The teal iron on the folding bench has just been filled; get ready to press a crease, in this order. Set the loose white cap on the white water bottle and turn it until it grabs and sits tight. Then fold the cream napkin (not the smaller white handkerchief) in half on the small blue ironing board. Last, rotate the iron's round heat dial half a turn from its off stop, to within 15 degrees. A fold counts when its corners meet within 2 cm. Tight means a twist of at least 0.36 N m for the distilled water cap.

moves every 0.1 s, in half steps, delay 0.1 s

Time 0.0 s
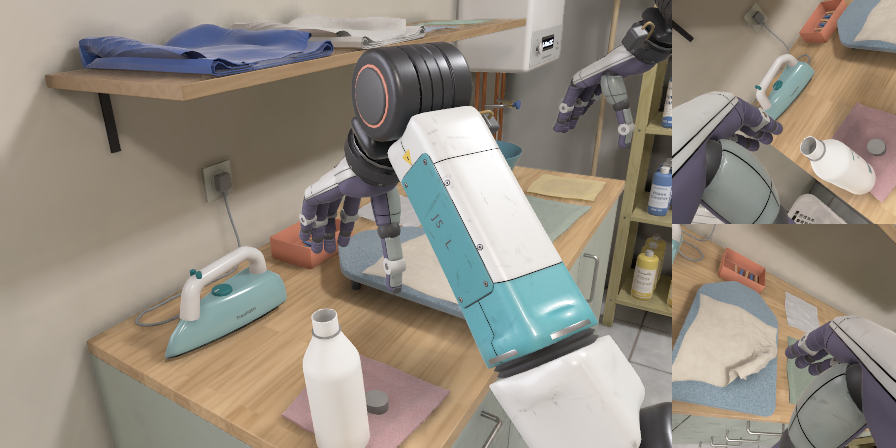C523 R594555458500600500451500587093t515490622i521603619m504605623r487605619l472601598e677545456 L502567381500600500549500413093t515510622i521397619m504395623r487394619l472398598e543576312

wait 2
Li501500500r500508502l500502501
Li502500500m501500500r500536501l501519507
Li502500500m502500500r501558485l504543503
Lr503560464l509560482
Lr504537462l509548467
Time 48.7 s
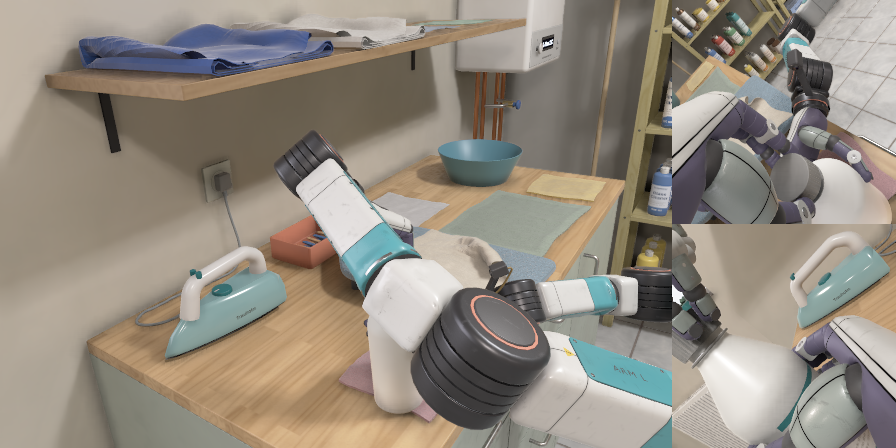C523 R514622425430508429429504570071t515504623i521593622m504589623r487589619l472587605e638637472 L513598426504600498418502443034t516481622i525431623m506432623r492472564l483469556e527578352

Rt502544489i500483502r500492501l499499500 Li500499500m500499500
Lt500504500i500495500m500495500l500500501
Lt499506500i499489499m500490500r500500503l500500502
Rr501494500 Li499490499m500488500r500501506l500500509
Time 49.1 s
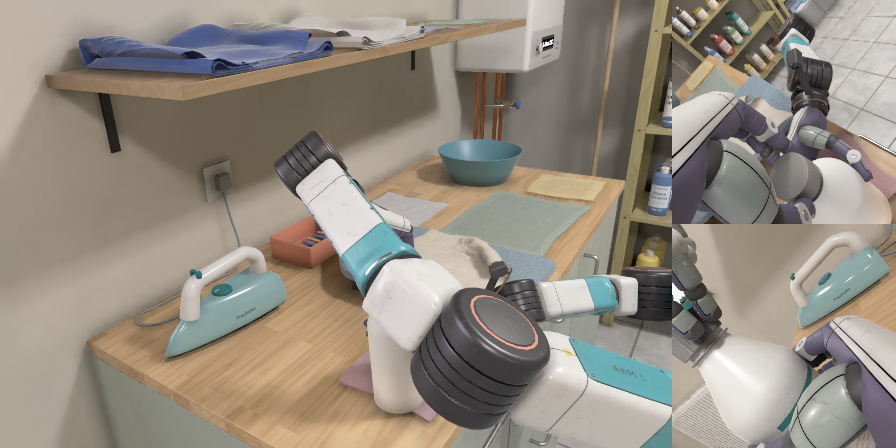C523 R514622425430508429429504570071t515504623i521593622m504589623r487589620l472587605e638637472 L513598426504600498418502443040t516483622i525427623m506428623r492471565l483469557e527579352

L502498501t499501500m500493500r499499509l499499510
Li499499500l499500506
Lr499499504
L501498498t500499500r500499503l500499502
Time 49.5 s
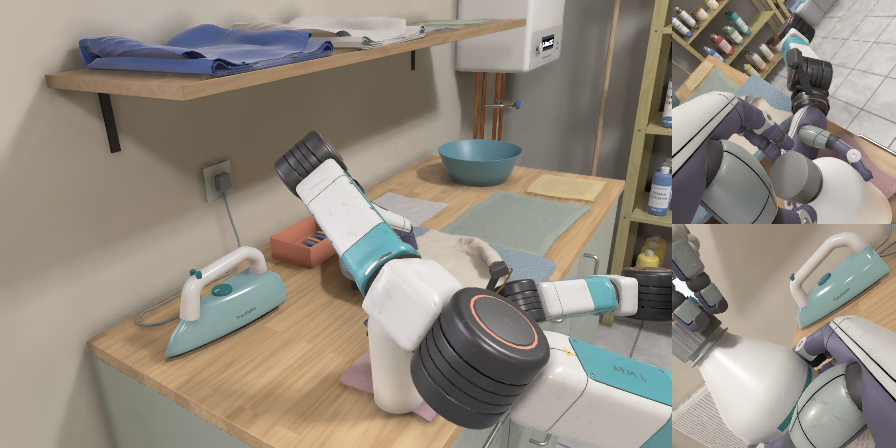C523 R514622425430508429429504570071t515504623i521593622m504589623r487589620l472587605e638637472 L513598426504600498418502443051t515486622i524419623m507419623r492470574l482469566e527578352

Lr500498503l500499505
L501498498498478501500
L501500498498438501500
L499500496497412503500
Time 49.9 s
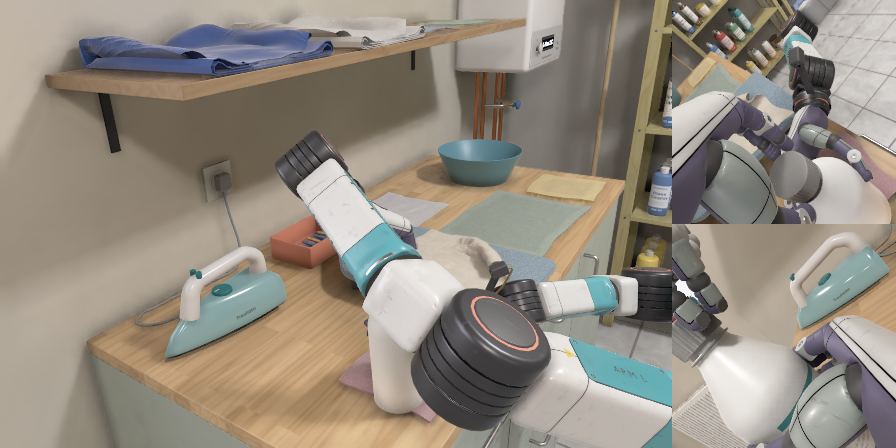C523 R514622425430507429429504570071t515504623i521593622m504589623r487589620l472587605e638637472 L513598426503600497426500433050t515485622i523420623m507419623r492469578l482468570e527580346

L499500496497404503500
R500498500t501544489i500484502r500493500l501498500 L502498499498404501500
L502498501498404501500e508518452
R501500498 L501498498497402503500
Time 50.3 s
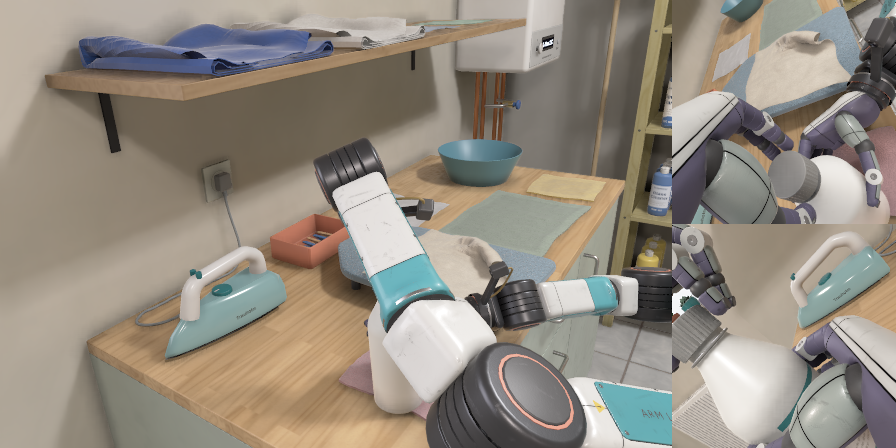C523 R514622425430508429429504570071t515504623i521593622m504589623r487589620l472587605e638637472 L513598425504600497489497401050t515485622i523420623m507419623r492468578l482468570e529584332

Rl500503499 L501498498497402503500
L501498498497402503500
R502498501 L499500498498402501500
Rl499503499 L498498499498404501500
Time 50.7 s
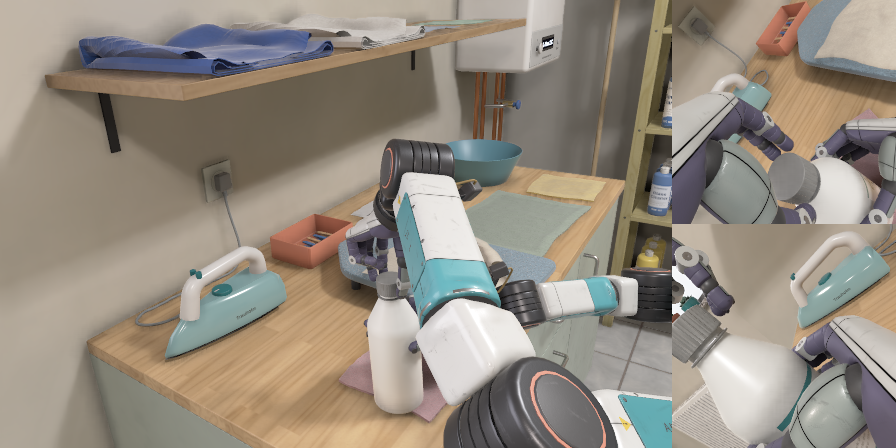C523 R514622425430508429429504570071t515504623i521593622m504589623r487589620l473589604e638637472 L513598425503600497552496414050t515485622i523420623m507419623r492468578l482468570e532580329

L500498500497404503500e532424537
L502498501497402503500
L500500500497402503500
Rl500502499 L500498500498404501500
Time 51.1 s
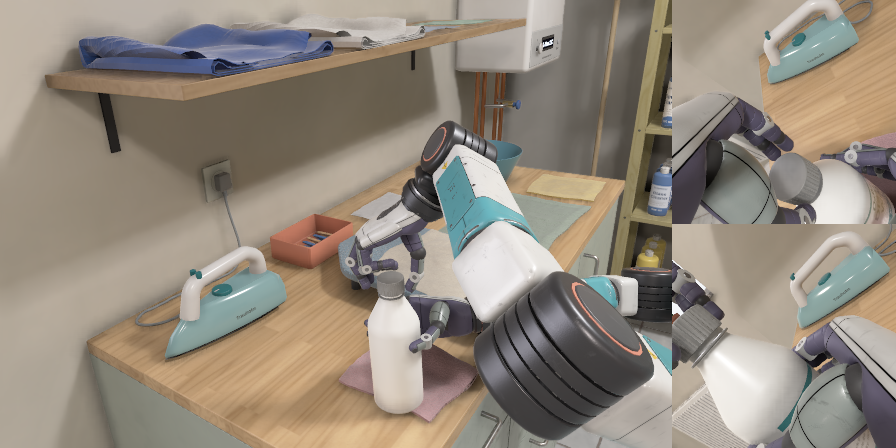C523 R514622425430508429429504570071t515504623i521593622m504589623r487589620l472592603e638637472 L512598425504600497596496472050t515485622i523420623m507419623r492468578l482468570e539564337

L502498501498404501500
L502500501497426503500
Rl500503499 L502498501498464501500
hold
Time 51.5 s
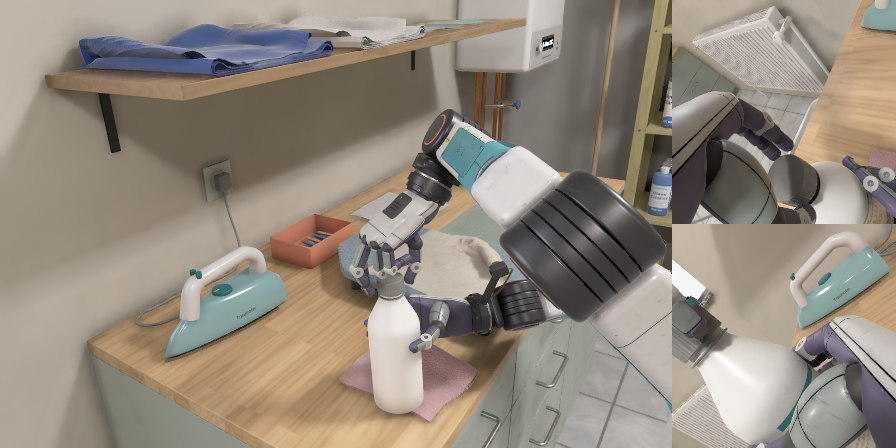C523 R514622425430507429429504570071t515504623i521593622m504589623r487589620l472594602e638637472 L512598425503600497593498538050t515485622i523420623m507419623r492468578l482468570e547551354

hold
Rl500499500
Lt500498500i500504500m500503500
Lt500496500i500506500m500505500
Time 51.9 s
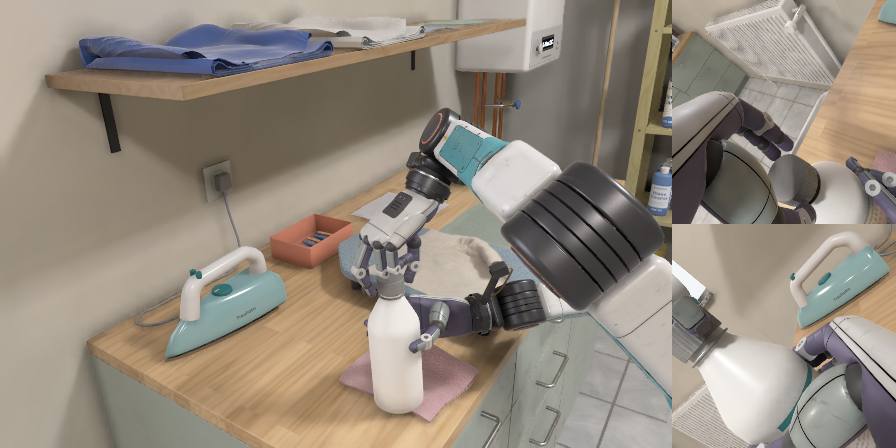C523 R514622425430507429429504570071t515504623i521593622m504589623r487589620l472596601e638637472 L512598425504600497591498542050t515485622i523420623m507419623r492468578l482468570e548551355

Rl500503499
Rt502544489l500504498 Li500505500m500504500
R500500500 Li500504500m500504500
Rl500499500 Lt500498500i500504500m500504500
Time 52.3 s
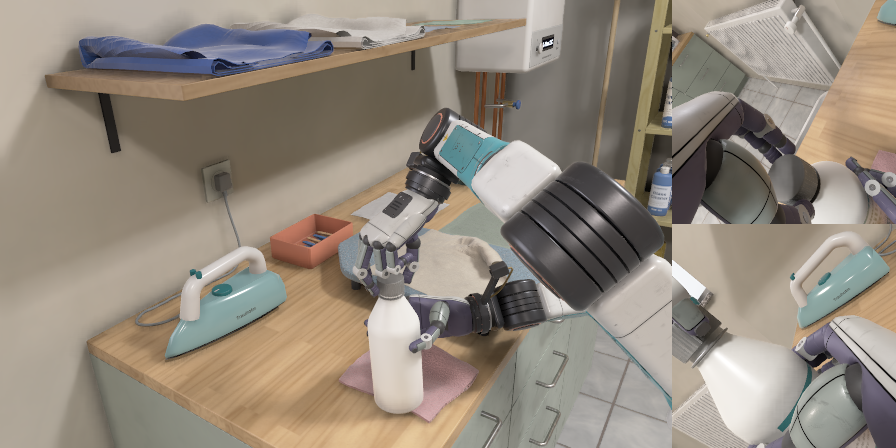C523 R514622425430508429429504570071t515504623i521593622m504589623r487589620l472599600e638637472 L512598425504600497591497541040t515482622i523427623m506425623r492468578l482468570e547551355

Lt500497500i500504500m500504500
Rl499500500 Lt500495500i500504500m500504500
Rl500502499 Lt500500499i500501500m500504500
Li500499500m500502500
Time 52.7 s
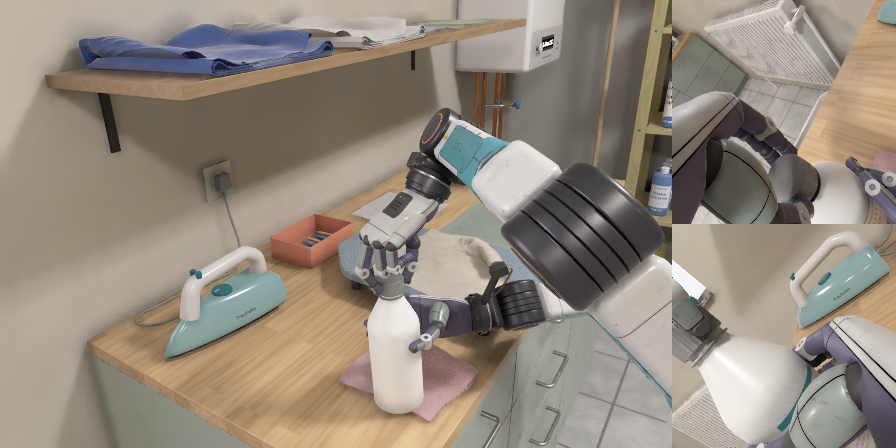C523 R514622425430508429429504570071t515504623i521593622m504589623r487589620l472597600e638637472 L512598425504600497591497541035t515480622i523430623m506429623r492468578l482468570e547551355

Lt501485497i499507499m500505498r500501498l501500499
R500498500 Lt503471492i499514497m499511496r500501496l501501497
Lt504463486i498519495m499517493l502501496
Li498519495r500501496l502500496
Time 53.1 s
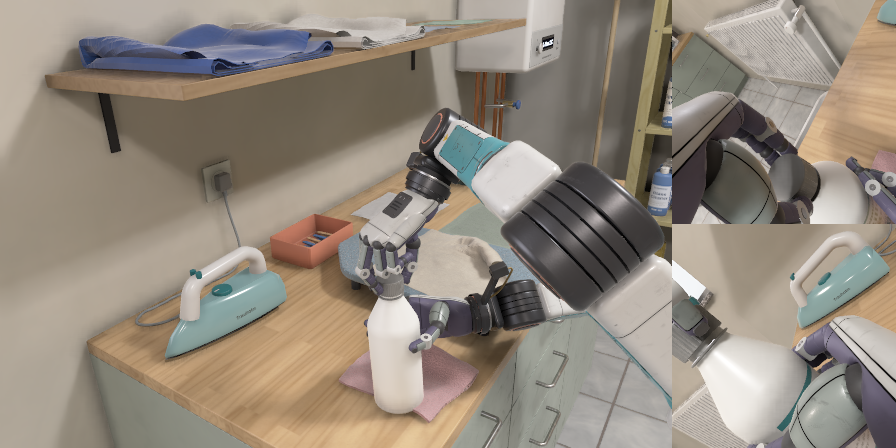C523 R514622425430508429429504570071t515504623i521593622m504589623r487589620l472599599e638637472 L512598425504600497591497541033t515479622i524431623m506431623r492469577l482468569e547551355

Lt503465486i497520495m499518493r500501496l502500496
Lt503468488i498518495m499517493r500501496l501501496
Lt502475492i498515497m500513496r500501496l501501496
Lr500501496l501501496
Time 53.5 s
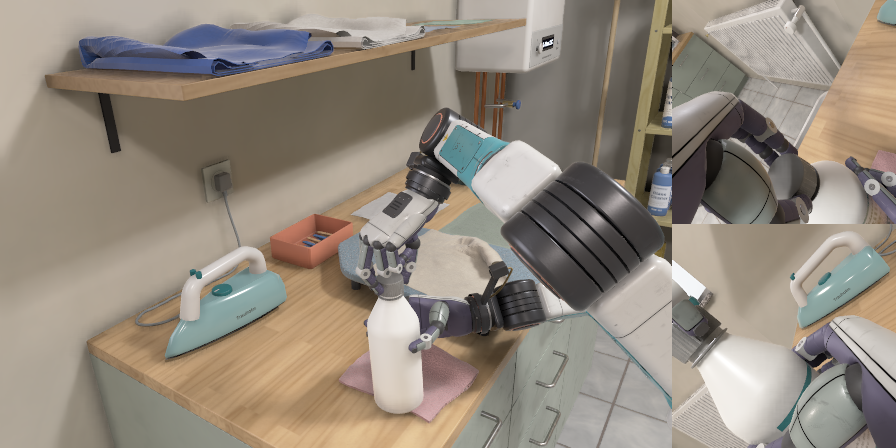C523 R514622425430508429429504570071t515504623i521593622m504589623r487589620l472599599e638637472 L512598425504600497591497541031t515478622i523431623m505431623r492470572l483469563e547551355

Li498514497r500501496
L500500500502518501500r500501496l500500498
L500500500502552499500m499513495r500501496
L501500498502580499500
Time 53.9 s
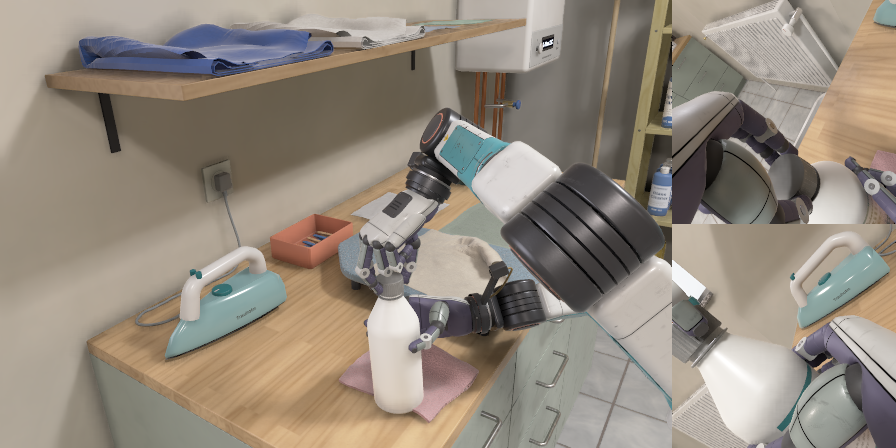C523 R514622425430507429429505570071t515504623i521593622m504589623r487589620l472599599e638637472 L512598425504600498595497531032t515478622i524431623m506431623r492472568l483470559e546553350

L501502498502596499500t503471490i498516496m499515494r500500497l500499499
L500500500505602497500t503467487i498518495m500516493
L500500500505604497500t503464485i498520494m500518492
L500500500503604497500m500518493r500499498
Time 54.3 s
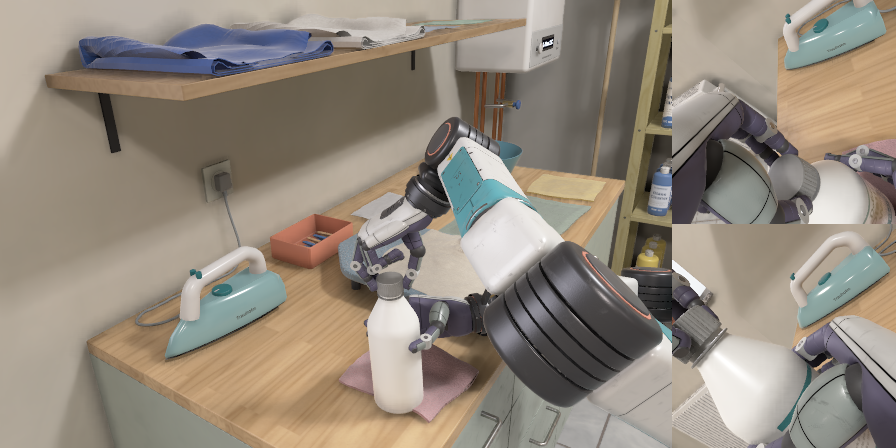C523 R514622425430508429429504570071t515504623i521593622m504589623r487589620l472599599e638637472 L512598425504600497595496469031t515478622i524432623m506431623r492472565l483469557e539564337

L502500501503602497500i497519495
L500500500505596497500t504464485i497518495l501500500
L500500500503586497500
L500500500502576499500
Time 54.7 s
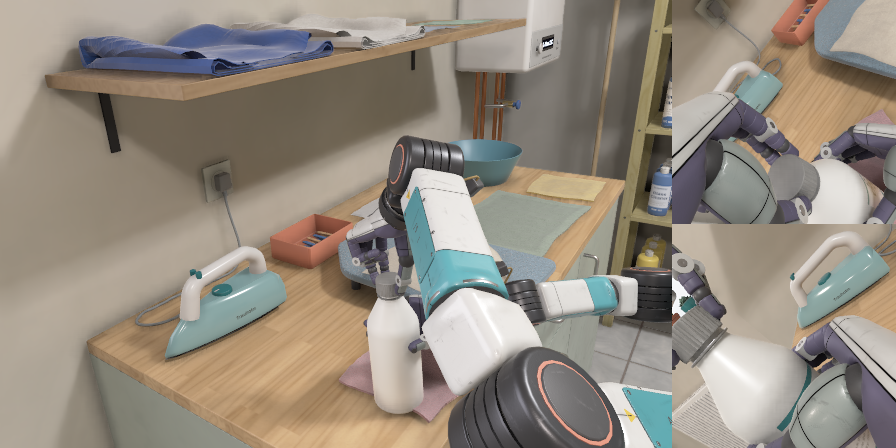C523 R514622425430508429429505571071t515504623i521593622m504589623r487589620l472599599e638637472 L512598426503600498546496411031t515478622i524432623m507431623r492471564l483469557e531581329

L502500501502566499500
L502500499502560499500
L502500501501556498500t495464485i497521494m499514494
L502500501501552498500
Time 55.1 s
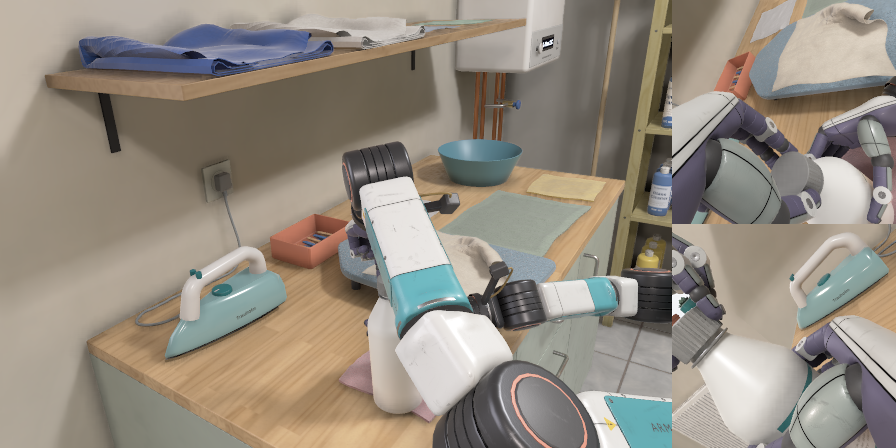C523 R514622425429508430430504571071t515504623i521593622m504589623r487589620l472599599e638637472 L512598426503600498497498400029t525477622i524431623m506435622r493471564l483469557e529584332

L504498499501550498500t487465485m500511495
L505498497501546498500t484466486i499523494
L504500499502542499500t481467486
Rt503544489i500486502m500487499r500492501 L502498499500534500500t478468485i500524493
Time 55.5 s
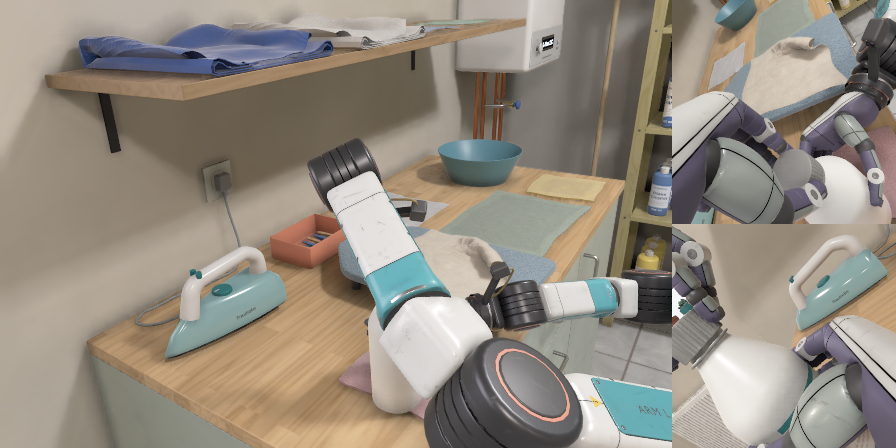C523 R514622425429508430430504572071t514504623i521592622m505589623r487589620l472599599e638638471 L512599426504600498463499407026t532474621i521430623m504437621r493471564l483469557e528582337

hold
L505498497500510500500
Rr500494500
hold
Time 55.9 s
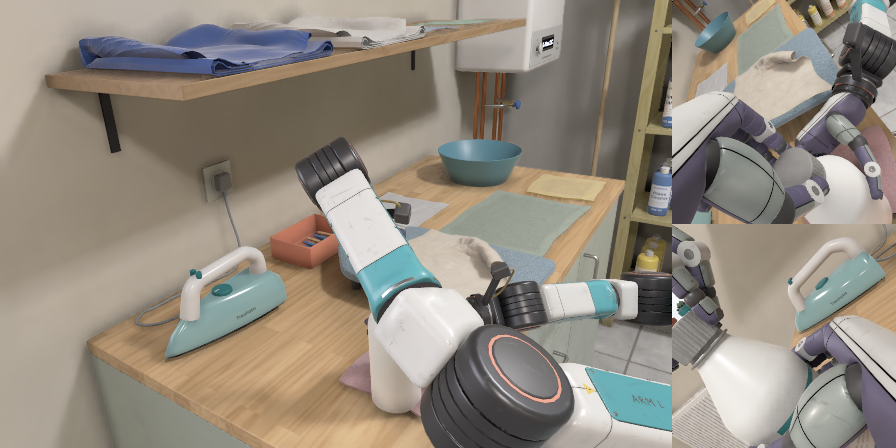C523 R514622425428508431431504573071t514504623i521592622m504589623r487589620l472599599e638639471 L512598426504600498452500412024t534473621i521430623m504438621r493471564l483469557e528581340

Lt490482495i500513498m501504499
Lt500501500i500501500m500501500r500500499
Li500499500m500499500r500500499
Rt505544489r500493501 Lm500498500r499500500
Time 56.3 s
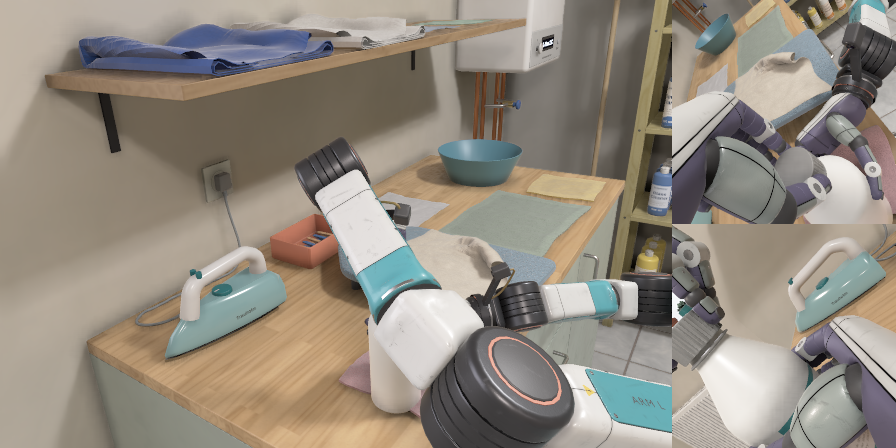C523 R514622425428507431431504572071t513504623i521592622m505589623r487589620l472599599e638639471 L512598426504600499451501413024t538473620i521429623m504439621r493471564l483469557e528581340

Lt497501500i500499500m500497500r499500500
Lt497502500i500499500m500497500r500499500
Rt506544489m499487499r500494500 Lt497506501i500496500m500492501r500500501l500500501
Lt487510502i502493500m501485502r500500505l500500505
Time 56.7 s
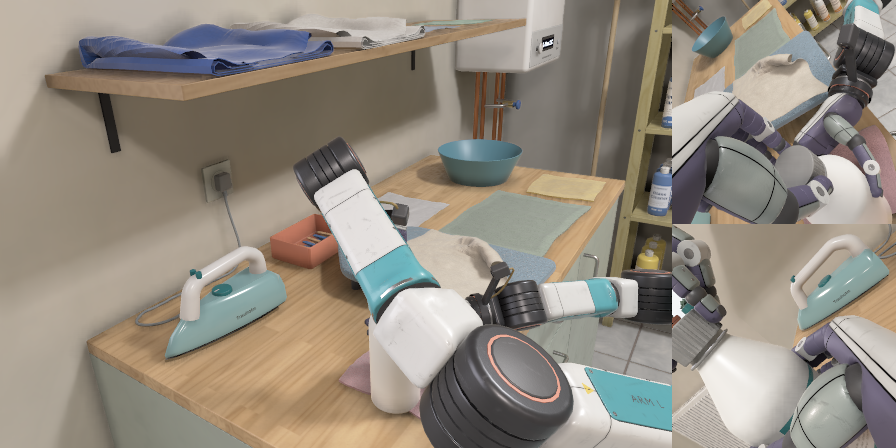C523 R514622425429507430430504571071t513504623i521592622m505589623r487589620l472599599e638638472 L512599426504600499449501414028t537475620i520426623m504438620r492471565l483469557e528581340

Lt484510501i503489499m501479502r499501506
Lt487509501m502478501r499498509l500499509
Lt491505500i501496500m502491501l500499505
Lt495502500i501501500m502500500r500498505
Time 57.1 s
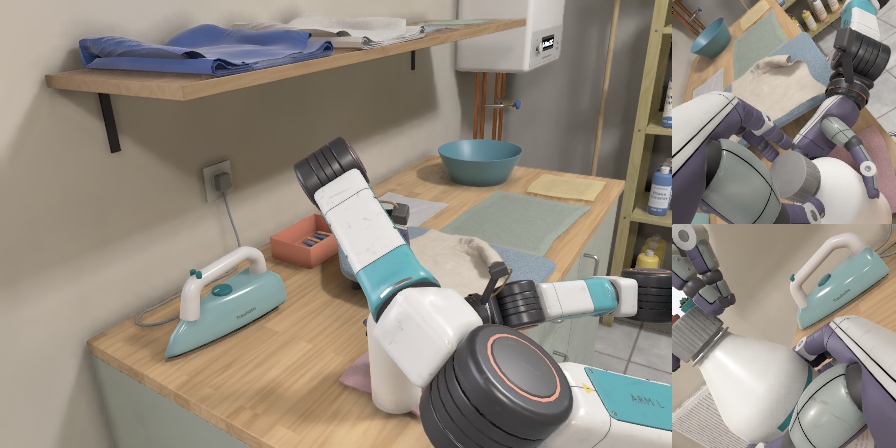C523 R514622425430507429429504571072t515504623i521593622m504589623r487589620l472599599e638637472 L513598426504600498449500414055t521486622i523416623m505416622r492471571l483469562e528581340

Lt496500500m501504500r500499503l500499502
Ll500499505
Lr500500502
L501496498
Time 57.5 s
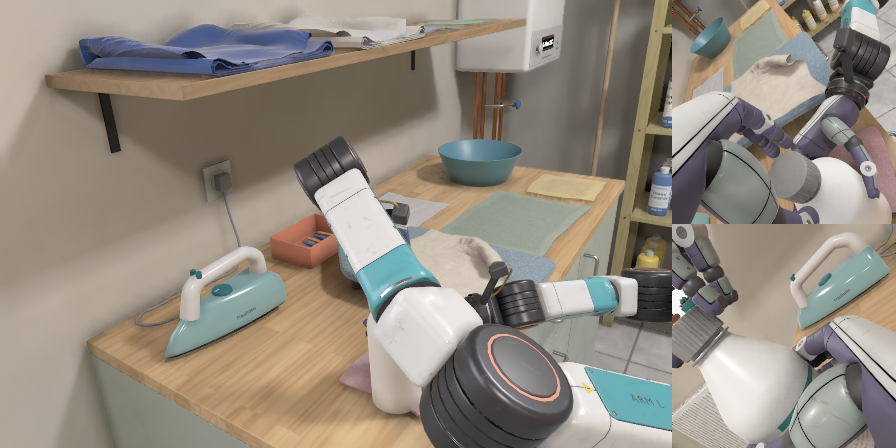C523 R514622425430508429429504571072t515504623i521593622m504589623r487589620l472599599e638637472 L513598426504600498449500414056t516488622i524417623m506416623r492469577l483468567e528581340

L501490498
L502480499
R501496498 L502466501
R499494496 L502454501500498500500l500500501
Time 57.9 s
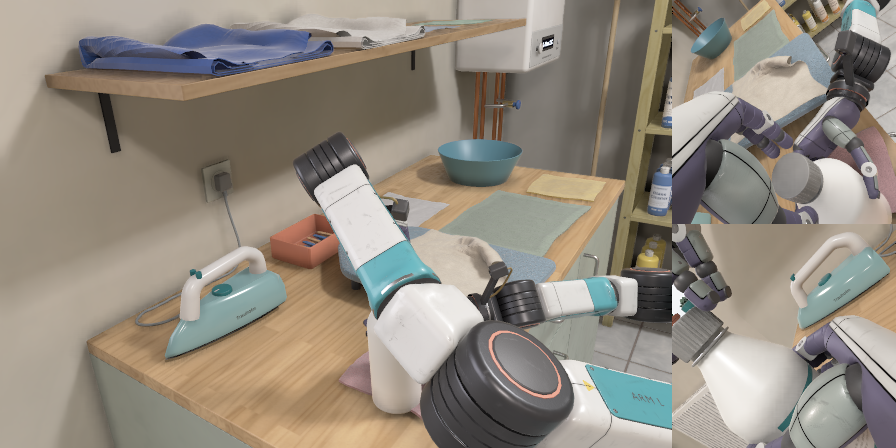C523 R514622425430508429429504571072t515504623i521593622m504589623r487589620l472599599e638637472 L513596426504600498449500414056t515488622i524417623m506416623r492469579l482468570e528580341

R495490490e494478500 L506452502498494499500
R488486486500498500500e486468498 L510454503499488502500
R482486478500496500500e480470492 L515462507499480502500
R473488471500496500500e472480481 L520470510500474500500
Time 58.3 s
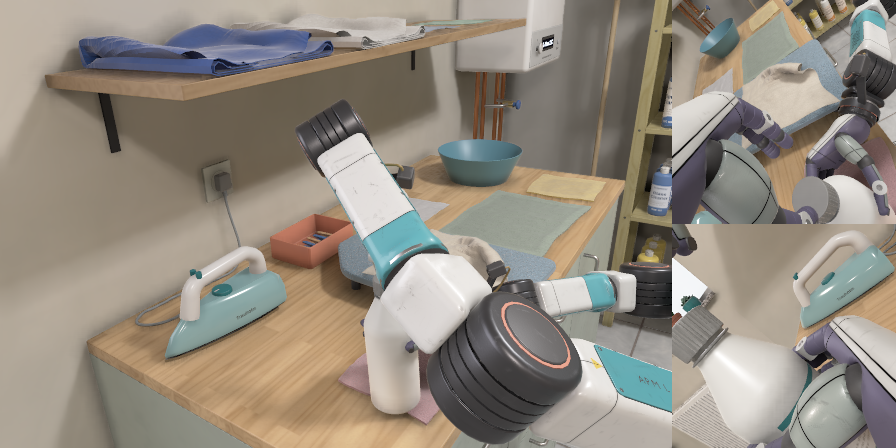C523 R512621424430508429429504570072t515504623i521593622m503589623r487589620l472599599e636634471 L513586426503600498453500412056t515488622i524417623m506416623r492469579l482468570e530574343

R469488465502494501500 L524478511500468500500
R466492462502494501500 L526480512501464502500
R464496462502494501500 L527482515501464502500e509492484
R464498462502492501500 L527482515499464502500
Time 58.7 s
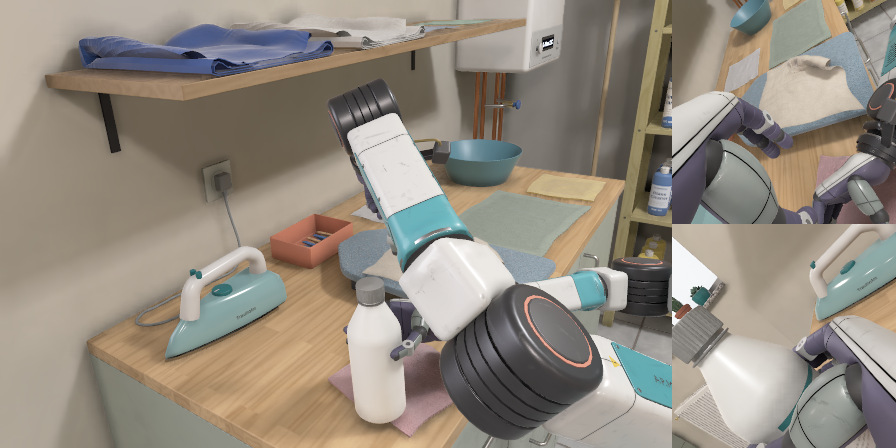C523 R505620416434508426426503567072t515504623i521593622m503589623r487589620l472599599e629629466 L518581429503600499475499403056t515488622i524417623m506416623r492469579l482468570e533571340

R466500467500494500500 L525482514499464502500
R473500471500496500500 L527482515501464502500
R482504478 L527484515501464502500
R488508486500498500500 L527484515499462502500
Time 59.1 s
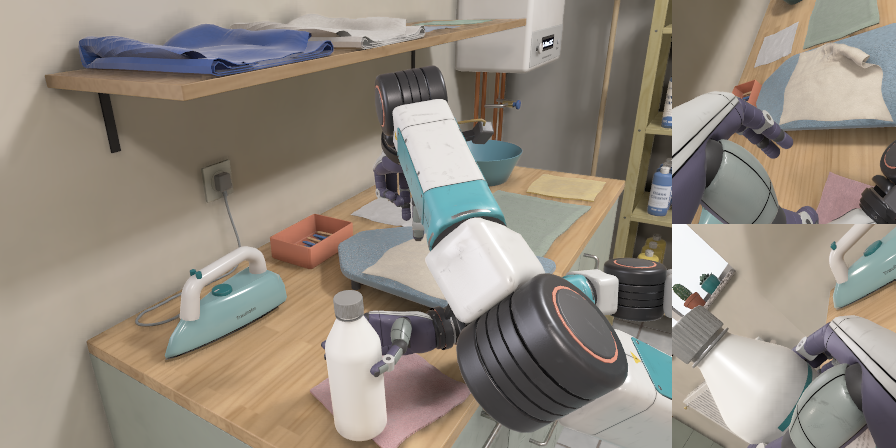C523 R498620409437508423422503563072t515504623i521593622m503589623r487589620l472599599e622626459 L523578432502600499503499400056t515488622i524417623m506416623r492469579l482468570e536567338

R492506491 L529482515499462502500
R497502495 L529482515501464502500
R501502496 L525484514502466501500
Rt503543489i499485502m501486499 L519486512502470501500
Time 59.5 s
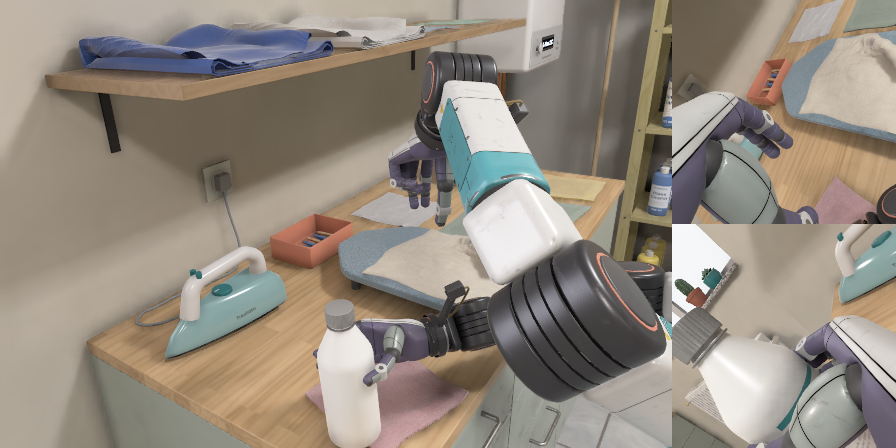C523 R495622407438508422422503562072t515504623i521593622m503589623r487589620l472599599e620626456 L529574436500600500531500405056t515488622i524417623m506416623r492469579l482468570e542560338

R500500500 L516488509499476502500
L513492504499484502500
L508494502500492500500
hold
